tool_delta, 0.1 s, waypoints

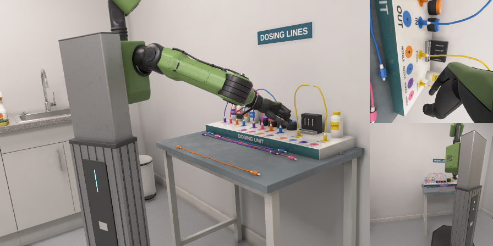R 398 287 1243, 55 55 -63, 73 5 68, 12, tips 15 28 124, 15 66 126, 6 44 74, -10 40 66. Base. Camera 1220, -2 19 98, 100 9 0

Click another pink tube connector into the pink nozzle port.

R514466508513510519501t500500500i500500499m500500500r500500499 B500500500
